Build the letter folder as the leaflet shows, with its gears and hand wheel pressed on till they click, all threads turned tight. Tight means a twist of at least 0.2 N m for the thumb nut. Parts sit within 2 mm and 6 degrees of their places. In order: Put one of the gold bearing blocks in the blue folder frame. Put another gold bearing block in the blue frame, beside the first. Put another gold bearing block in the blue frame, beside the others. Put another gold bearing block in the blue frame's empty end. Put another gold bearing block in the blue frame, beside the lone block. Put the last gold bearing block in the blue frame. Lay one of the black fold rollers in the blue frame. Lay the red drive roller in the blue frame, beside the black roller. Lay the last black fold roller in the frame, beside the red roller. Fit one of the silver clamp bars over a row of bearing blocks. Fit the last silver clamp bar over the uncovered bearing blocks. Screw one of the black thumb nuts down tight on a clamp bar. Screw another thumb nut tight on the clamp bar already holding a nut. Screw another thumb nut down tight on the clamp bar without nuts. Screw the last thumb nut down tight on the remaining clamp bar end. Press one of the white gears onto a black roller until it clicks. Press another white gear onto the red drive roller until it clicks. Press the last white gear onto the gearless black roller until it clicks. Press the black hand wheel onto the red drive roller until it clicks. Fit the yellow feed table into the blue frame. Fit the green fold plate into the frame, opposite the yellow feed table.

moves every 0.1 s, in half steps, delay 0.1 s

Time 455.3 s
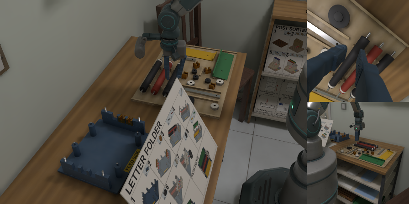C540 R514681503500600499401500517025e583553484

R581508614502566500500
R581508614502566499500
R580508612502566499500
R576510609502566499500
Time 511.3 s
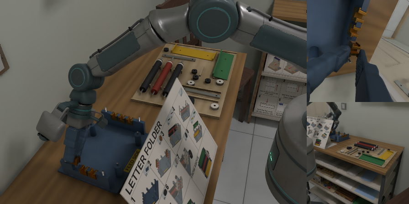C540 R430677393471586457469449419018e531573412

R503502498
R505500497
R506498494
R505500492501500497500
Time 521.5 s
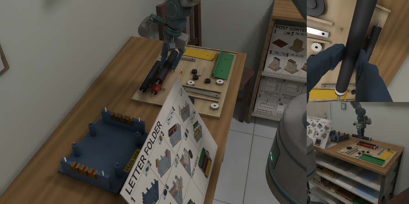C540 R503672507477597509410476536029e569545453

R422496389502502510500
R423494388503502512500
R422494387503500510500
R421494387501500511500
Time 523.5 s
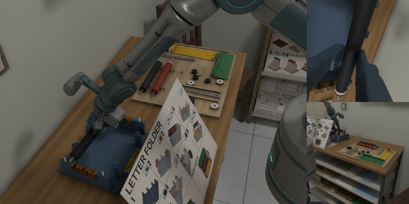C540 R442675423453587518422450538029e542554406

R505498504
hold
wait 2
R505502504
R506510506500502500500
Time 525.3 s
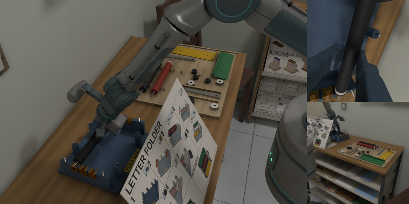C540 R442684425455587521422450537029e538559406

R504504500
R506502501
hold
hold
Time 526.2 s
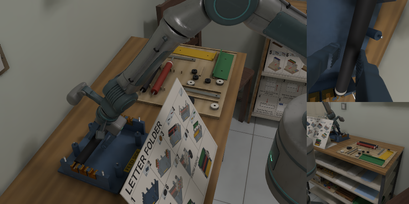C540 R442685424455587521422450537039e537560406

R506492499
R511482498
R516466495
R519448493
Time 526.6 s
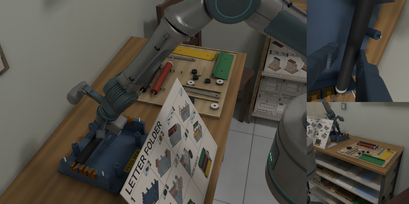C540 R443682424455587521422450537039e539557406

R519436493
R518428496
R513442499
R507468500
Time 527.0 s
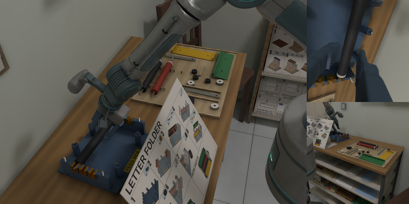C540 R446671423455587521422450537039e544550405

R503492501
hold
hold
R514492519500500500496
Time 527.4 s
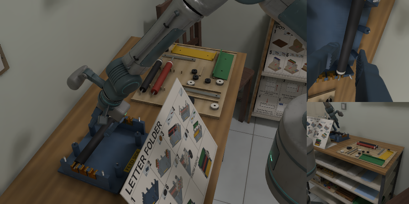C540 R446669422455587521422450537039e546548405

R527490544498498497500
R542496577499498494500
R554510598497498490500
R561518610497498490500
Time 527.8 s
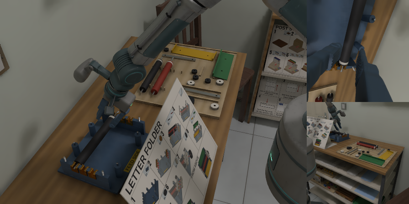C540 R452669433457588520420453536035e548546410

R566520617496498489500
R568520618496498489500
R567522619496498489500
R567522618496498489500
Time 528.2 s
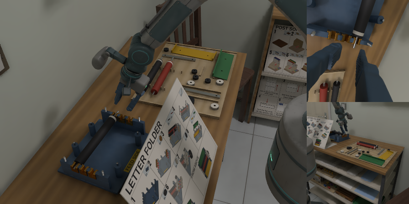C540 R465673456464592516416460537035e551546423

R567520619496498488500
R565520617496498488500
R565522617496498488500
R566522617496498488500
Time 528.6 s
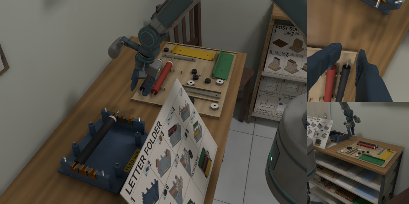C540 R477678480471595512413468537035e555548438

R565520617496498488500
R566520617497498488500
R564520616498498490500
R559522605498498490500
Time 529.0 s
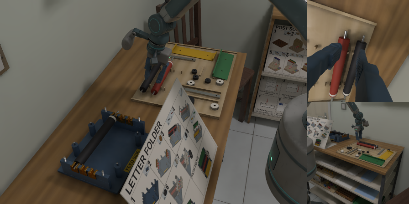C540 R490683504478597508410477536035e559555452

R552522591499498492500
R537524564499500494500
R524522542500500496500
R512514517
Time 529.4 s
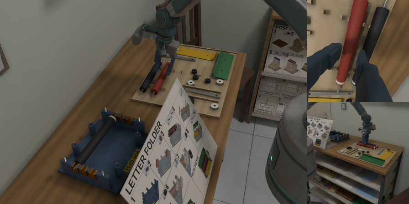C540 R500688521483598506408482535035e562563464

hold
hold
hold
hold
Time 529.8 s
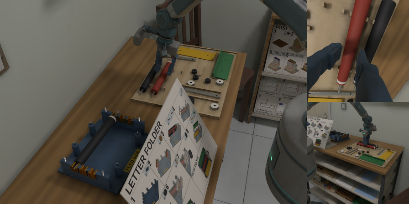C540 R500690523484598506408483535035e562565466

hold
hold
R498496496
R498496494
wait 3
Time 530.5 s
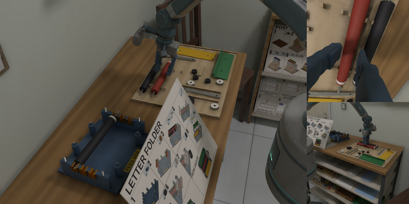C540 R500689523484598506408482535035e562565465

R501510497
R501524497500498500500
R503532497
R501526497
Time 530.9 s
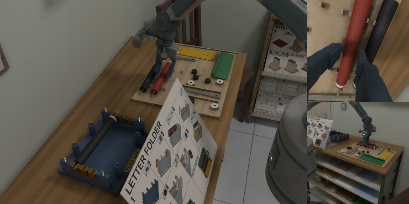C540 R500693523484598506408483535035e561567466

R501514497
hold
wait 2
R501496497500500500483
hold
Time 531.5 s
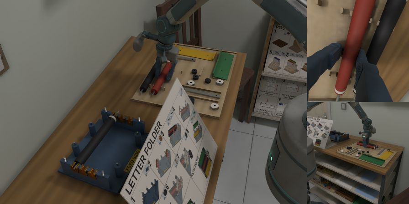C540 R500696522484598506408483534035e560569467

hold
hold
hold
hold
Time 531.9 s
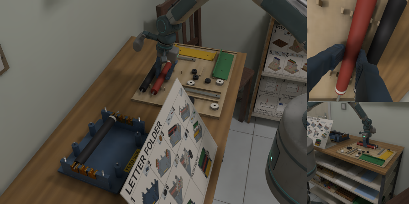C540 R500696522484599506408483535029e560569467

R501486497
R501466497
R496442491501500502500
R492428480502500504500
R480430452499498509500
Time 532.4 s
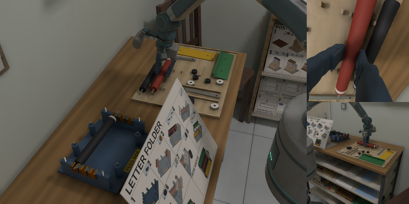C540 R500691522483598506408482535029e562565465

R463446418495496515500
R450464391493496518500
R446474382493498520500
R445478380493500520500
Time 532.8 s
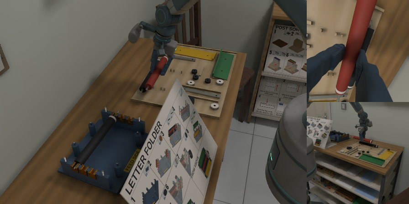C540 R491680505473596503410473533029e562553454

R444478378494502522500
R443478378496504521500
R445480380500506520500
R446480382504508518500
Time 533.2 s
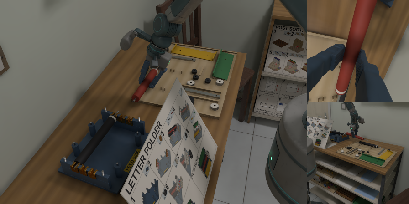C540 R480676481459591502415461536029e560546442

R446480382507508514500
R445478382508508512500
R446478384510506511500
R449480386512506509500
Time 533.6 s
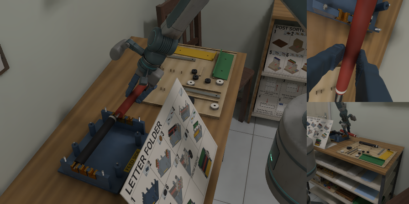C540 R470673461451587508421452539029e557543431

R451482390511506507500
R453482391510506506500
R453482391508504502500
R451482387507504500500
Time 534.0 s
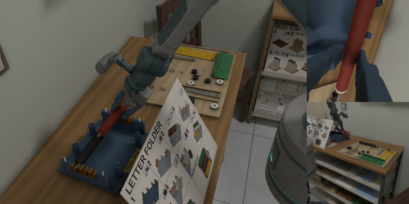C540 R459670438447583518426445539029e553542415

R450482385504502502500
R452486386503500505500
R455492395
R463506414
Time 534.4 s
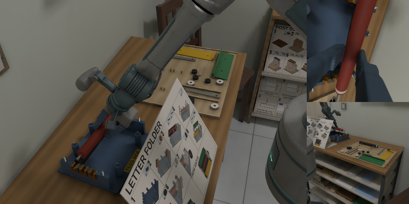C540 R447667412446581522428442537029e548546398

R475518444499498498500
R490522473
R499512491500498500500
hold
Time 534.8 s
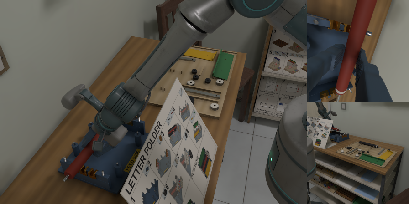C540 R442671402447582522427443537029e544551393

hold
hold
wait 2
R504496502
R506496506
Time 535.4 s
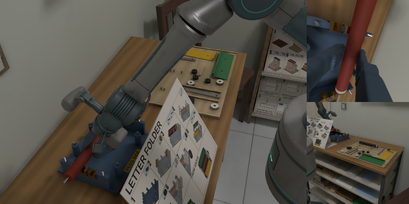C540 R442671401447582522427442536029e544551393

hold
hold
hold
B500499500
B500490500
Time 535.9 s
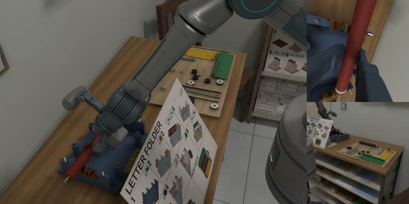C540 R443671402447582522427442536029e544550394

B501475500
B501461500
B501455500
B501459500
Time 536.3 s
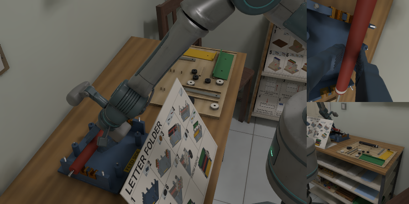C540 R446671412447582522427443536029e549550406

B501473500
hold
hold
hold
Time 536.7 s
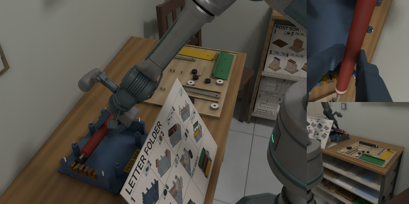C540 R450671421447582521427443536029e551551412

hold
hold
hold
hold
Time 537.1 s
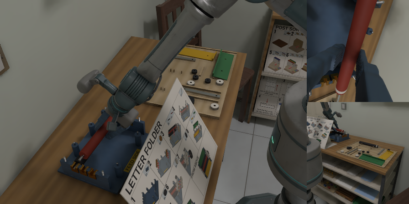C540 R450671421447582522427442536029e551551412

hold
R503510501
R504522500
R504520500
hold
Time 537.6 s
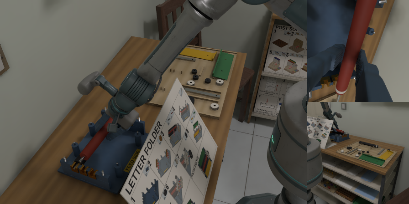C540 R450674421447582522427443536029e550552412

hold
hold
R504498502
hold
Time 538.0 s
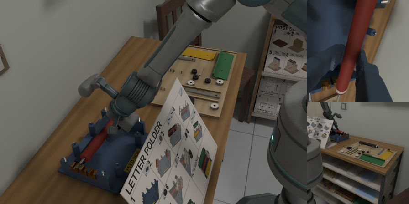C540 R450675420447582522427442536029e549553412

hold
R502500496500498500500
R501506494
R502512496
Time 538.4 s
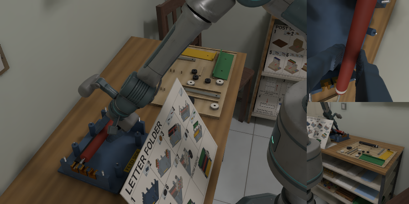C540 R449676420447582521426443536029e549553412

R503512501
R504510502
R505506504
R506506506500498500500
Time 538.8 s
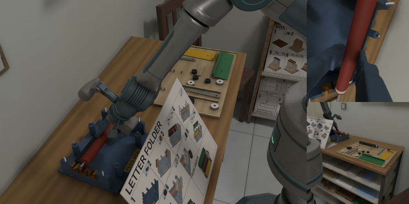C540 R449679420447582521426443536029e548555412

R508508505
R507514503502498499500
R508518502508498497500
R506518501510500496500
